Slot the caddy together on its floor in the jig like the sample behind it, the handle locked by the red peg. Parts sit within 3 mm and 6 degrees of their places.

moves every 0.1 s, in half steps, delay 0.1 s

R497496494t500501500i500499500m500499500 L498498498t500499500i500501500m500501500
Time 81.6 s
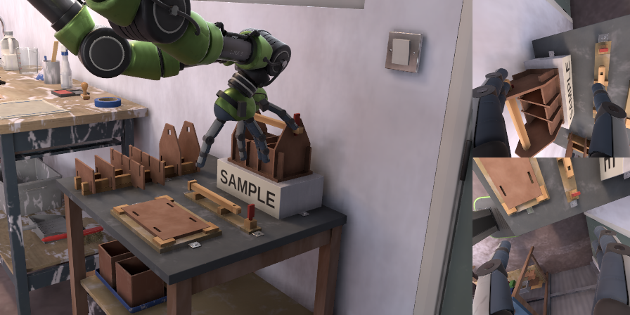C517 R501584517500600500593500538126t500425646i512574647m488574647e465505458 L522584557544588518419548467126t500575645i512426647m488426647e431529519

R501496494502500498500t500509500i500491500m500491500 Lt500491500i500509500m500509500
R509498493504498499500t500512500i500488500m500488500 Lt500488500i500512500m500512500
R524498489509494495500t500511499i500489499m500489499 Lt500489500i500511500m500511500
R540498487515492492500t500510499i500490499m500490499 Lt500489500i500511500m500511500
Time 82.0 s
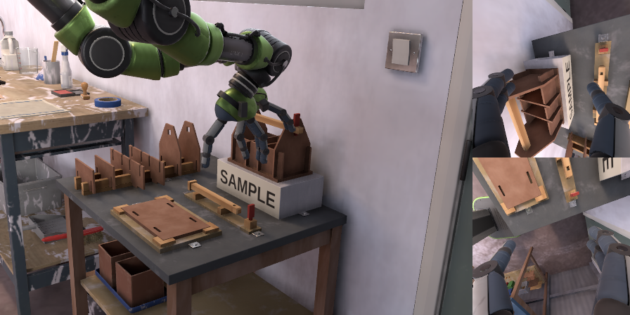C517 R502584516500600501592499538111t500435646i512563647m488563647e465506457 L522584557544588518419548467111t500565646i512436647m488436647e431529519

R557498481522488489500t500511500i500489500m500489500 L501496494500502498500t500489500i500511500m500511500
R574500478526482483500t500512500i500488500m500488500 L502494488500506498500t500489500i500511500m500511500
R587500471531476478500t500512500i500488500m500488500 L507492479499514496500t500489500i500511500m500511500
R592502464534470472500t500512500i500488500m500488500 L512490469499524494500t500489500i500511500m500511500
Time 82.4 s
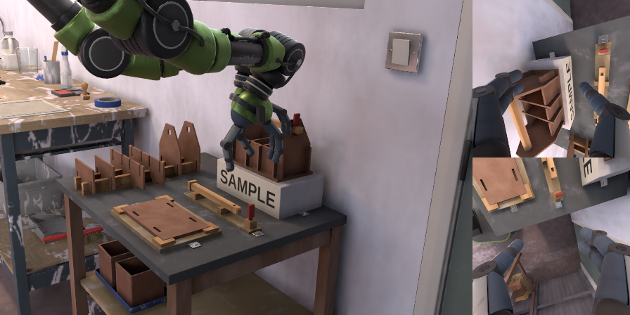C517 R516585514508598517587484546081t500450645i512548647m488548647e467513450 L523584555546587516418549470082t500550646i512451647m488451647e431529519

R589504455535466468500t500512500i500488500m500488500 L518486458497534490500t500489500i500511500m500511500
R580504448533462466500t500512500i500488500m500488500 L524482445498546486500t500489500i500511500m500511500
R565504440527458463500t500512500i500488500m500488500 L525480431498556484500t500489500i500512500m500512500
R551502436523454461500t500512500i500488500m500488500 L525478419499568480500t500488500i500512500m500512500
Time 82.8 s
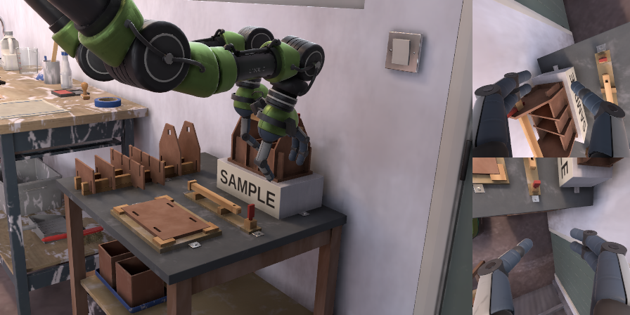C517 R531585506520590540570458558052t500465646i512534647m488534647e466524438 L527581547555584502417554490055t500537646i512464647m488464647e430531517

R536502430517452460500t500512500i500488500m500488500 L520476412499574478500t500495499i500504499m500504499
R522502426513452459500t500505499i500496499m500496499 L512476409501578476500t500484495i500512497m500512497
R507502420507452461500t500515495i500488497m500488497 L506478408503580476500t500494499i500504499m500504499
R495504417501450460500t500505499i500497499m500497499 L498482409505580476500t500486497i500511498m500511498
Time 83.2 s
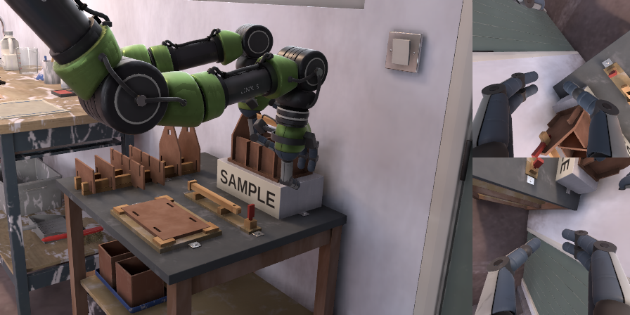C517 R536586494527579555538439570029t500477644i512523646m488523646e458537425 L531577530560576475429565527031t500523643i512475645m488475645e427534513

R482504411497450461500t500513496i500490498m500490498 L488486412509580477500t500505502i500498501m500498501
R472502407493448461500t500495502i500503501m500503501 L479490414511580477500
R458502404487448462500t500494503i500503502m500503502 L470494419513580478500
R449502398483448461500t500492503 L466496425513580478500
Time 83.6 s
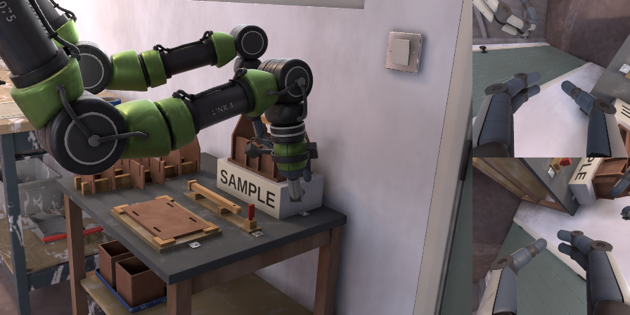C517 R533586479526575561500437578023t500480644i512520646m488520646e445546413 L528575515552570452460570559035t500527645i512474646m488474646e423538509

R435502395476448465500 L459500430515578478500
R426500391472448466500 L454506435519578478500
R414500388468448467500 L449510443521578477500
R402500384464448469500 L446514448523576477500
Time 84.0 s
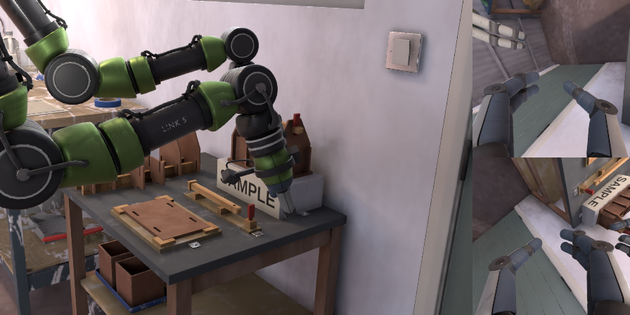C517 R521587460524579557462453580028t500477645i512522647m488522647e427553400 L520576503535571438502565576037t500528645i512473646m488473646e418542505

R391500380459448474500 L443518456525576477500
R379500377455448478500 L443520462527574479500
R373500378454450484500 L440526468529574480500
R372500386455454488500 L439528474531572480500
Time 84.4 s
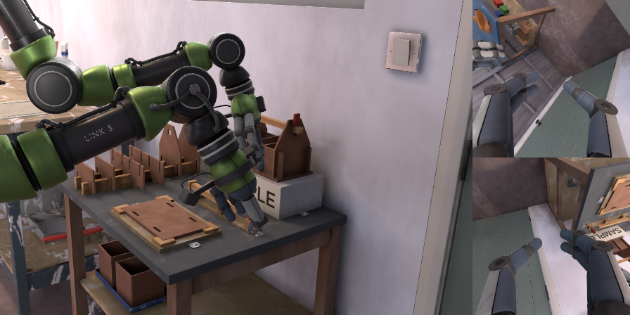C517 R500587438520588542433481572028t500477645i512522647m488522647e403553387 L510580496516578439544550574037t500528645i512473646m488473646e410546502

R382500402459460492500 L438532478533572480500
R394500415464468497500 L440532484533570480500
R416498436474476501500 L441532488531564482500
R439498456482482502500 L447532491528558484500
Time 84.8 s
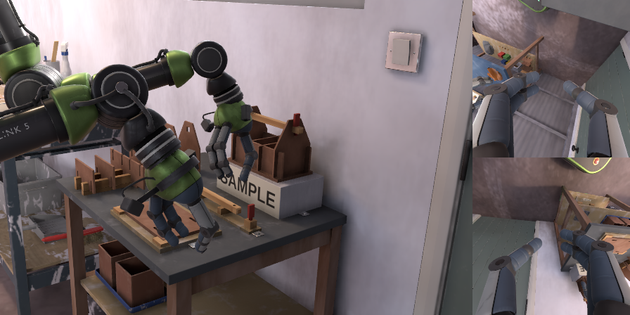C517 R482587421516595526419498558028t500477645i512522647m488522647e384547376 L499586492502588452577529556037t500528645i512473646m488473646e401549499

R463500475 L454528494526548485500
R483500488494494501500 L462522495522540489500
L472516496517528492500
L482510498511520495500
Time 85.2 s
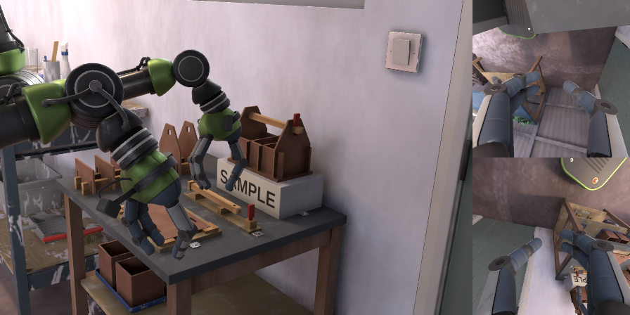C517 R477587418514597522416500554028t500477645i512522647m488522647e380545374 L493590492497594465591516537037t500528645i512473646m488473646e394551497

L488506498506512497500
hold
hold
hold
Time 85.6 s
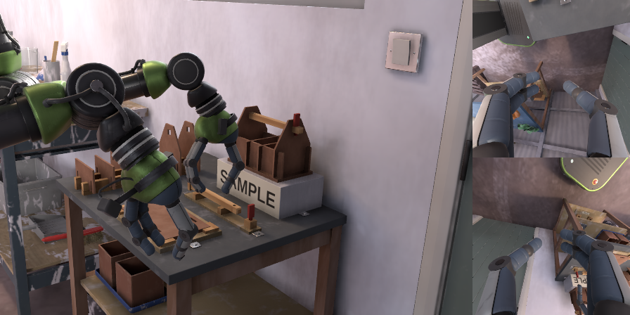C517 R477587418513597521416500554028t500477645i512522647m488522647e380545374 L491591492497595468593514533037t500528645i512473646m488473646e392552497

hold
hold
R496498499 L496498499
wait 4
B500502501
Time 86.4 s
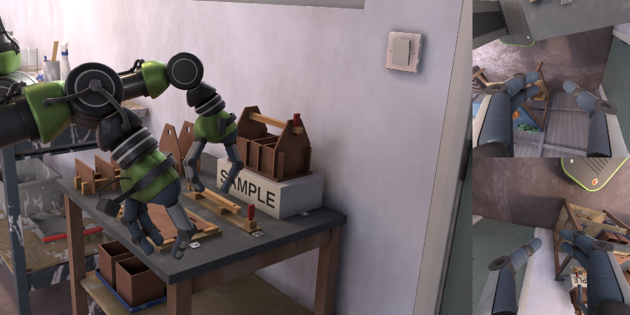C517 R477587418513597521416500554028t500477645i512522647m488522647e380545374 L491591492497595468593514533037t500528645i512473646m488473646e392552497

B502509503
B503518506
R495498507 B505527509
B506535512
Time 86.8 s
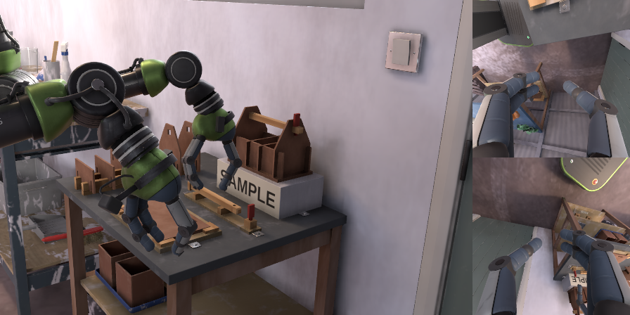C517 R476587426513597522415499553028t500477645i512522647m488522647e380545381 L489591499497595468593514534037t500528645i512473646m488473646e389552504

B507543514
B508550517
B509556519
B509560520
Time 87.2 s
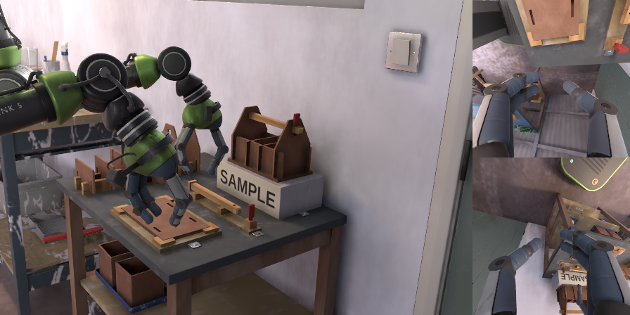C517 R471587453512597522412500548028t500477645i512522647m488522647e378545402 L481591527499595468591514539037t500528645i512473646m488473646e381552526

B510563521
B510566523
B510567524
B510567523
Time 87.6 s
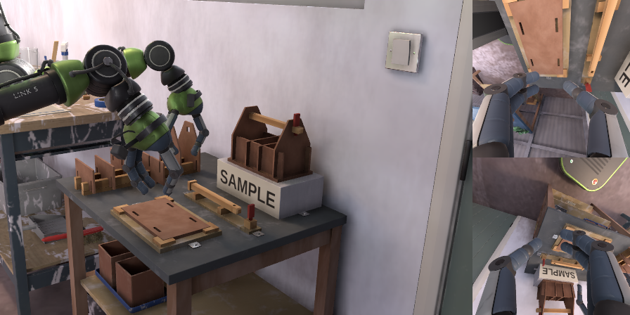C517 R463587487510597523409500542028t500477645i512522647m488522647e373545430 L467591562501595467588514545037t500528645i512473646m488473646e368552554

B511566522
B510565522
B510561521
B509556519
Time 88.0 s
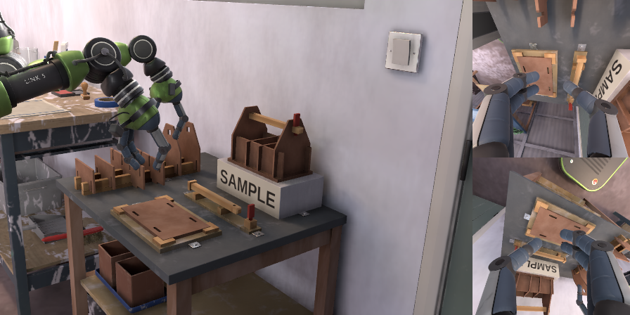C517 R452587521509597524407500536028t500477645i512522647m488522647e366545458 L451591596503594467585514551037t500528645i512473646m488473646e353552581

B508550517
R501500494 B507544515
B506536512
B505528510
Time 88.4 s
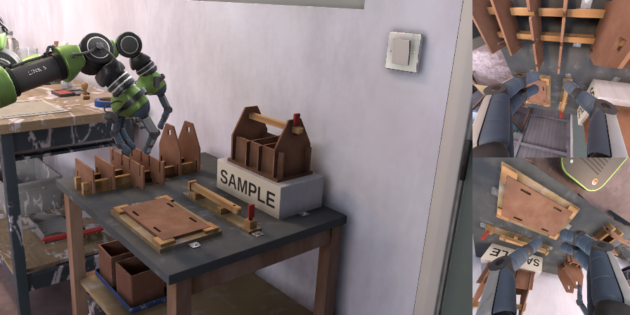C517 R443587544508597524405500532028t500477645i512522647m488522647e360545477 L439591619505594467583514555037t500528645i512473646m488473646e342552599

B503519507
B502511504
hold
hold
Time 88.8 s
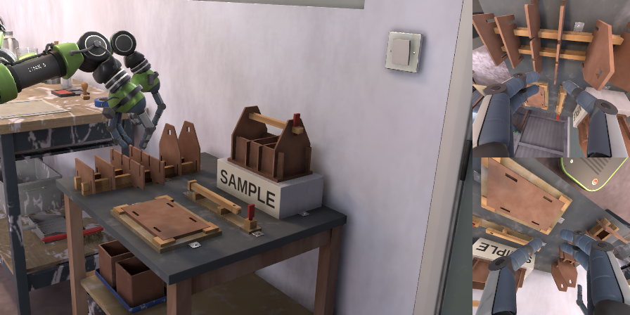C517 R441587550508597524405500530028t500477645i512522647m488522647e359545482 L435591625506594468582514556037t500528645i512473646m488473646e338552604

hold
hold
hold
hold
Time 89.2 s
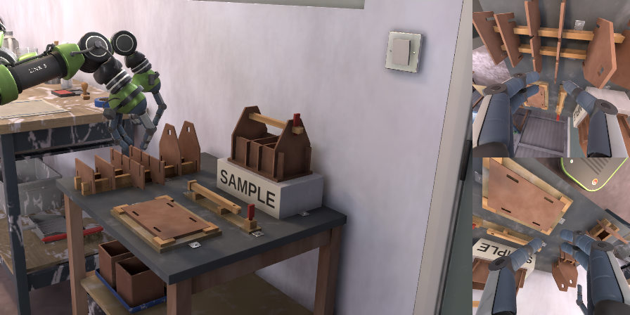C517 R441587549507597524405500530028t500477645i512522647m488522647e359545482 L436591624505595468582514556037t500528645i512473646m488473646e339552604

R519500496500502500500 L496520503t500496500i500504500m500504500
R546502490502504498500 L494546501
R585506483502508498500 L492578503500498500500t500496500
R616510475504510499500 L492598503t500496500i500504500m500504500
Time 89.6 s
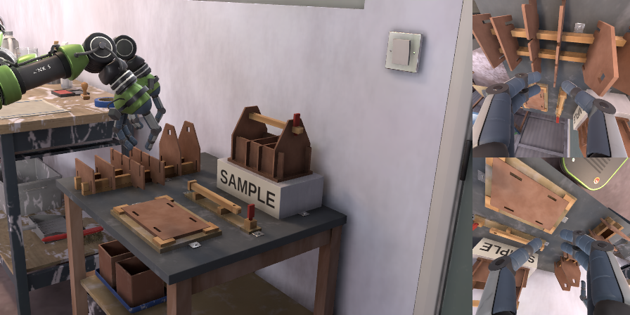C517 R448588549508597525405500532028t500477645i512522647m488522647e360547488 L435598625505595468582514556030t500524645i512477646m488477646e337552604

R638512466504512497500 L491602505t500496500i500504500m500504500
R644512451504514497500 L494592503500498500500t500496500
R636514431505516495500 L496578501t500496500i500504500m500504500
R627514410505516495500 L496568499t500496500i500504500m500504500
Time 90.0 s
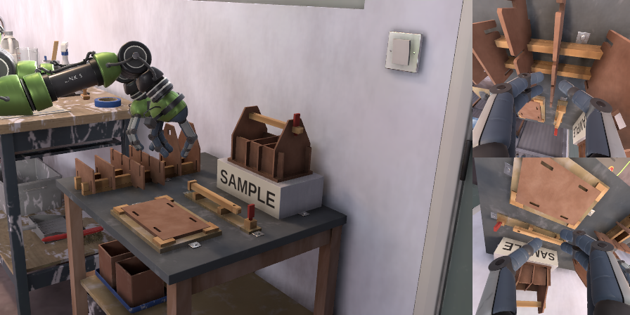C517 R470590543511596527408499539028t500477645i512522647m488522647e367551501 L435613626505594467581515557022t500520645i512480646m488480646e336552604

R608514389507518495500 L496554497t500496500
R592514373507518495500 L498540498t500496500i500504500m500504500
R573516364505518495500 L498522500t500496500i500504500m500504500
R560514365505516495500 L498510500t500496500
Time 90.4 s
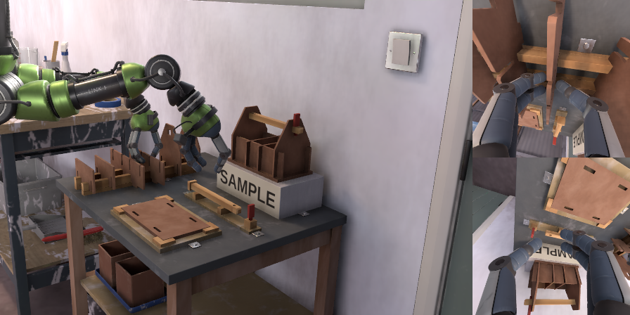C517 R491593521516594530413500549028t500477645i512522647m488522647e381554509 L435623626505594468581515557012t500515645i512485646m488485646e337552604

R546512379503514496500 Lt500496500i500504500m500504500
R536510400503512496500 Lt500496500i500504500m500504500
R524508427502508498500 Lt500496500i500504500m500504500
R517504452500506498500 L498494500t500501500i500504500m500504500
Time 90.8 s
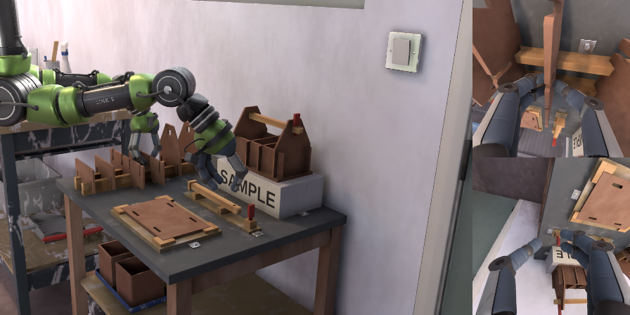C517 R499595502520593531417500555028t500477645i512522647m488522647e388554509 L435623626506595468581515557004t500511646i512489646m488489646e337552604

R507502475 L498476500t500499500i500499500m500499500
L498450500t500488495i500507497m500507497
L501410494t500477488i500515493m500515493
R496498499 L507382481t500472482i500522488m500522488
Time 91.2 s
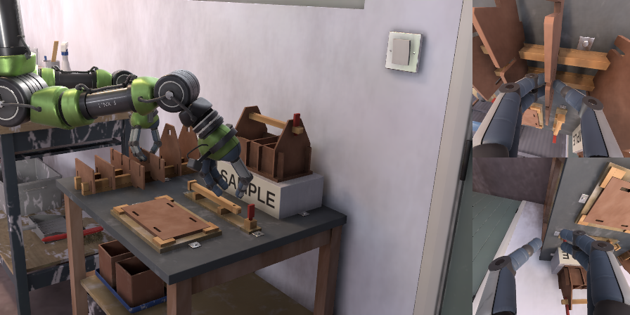C517 R500596499521593531417500556028t500477645i512522647m488522647e389554509 L435616625506595468581515557001t500508645i512490646m488490646e336552604

L524392445t500474483
L543422405t500475484i500522488m500523488
L557458372i500522489
L565480357
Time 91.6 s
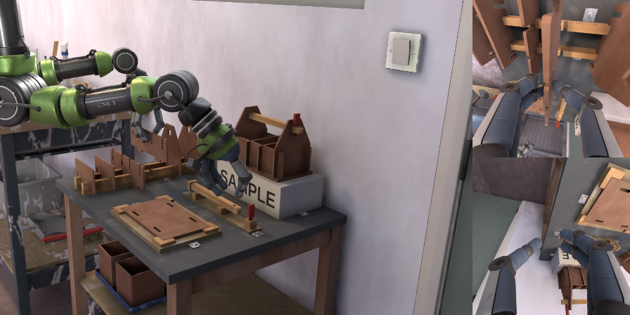C517 R500596499521593530417500556028t500477645i512522647m488522647e389554509 L441601612506595468581514557000t500507644i512491646m488490646e339552602

L566494353
L566498353
L564498353
L564498353
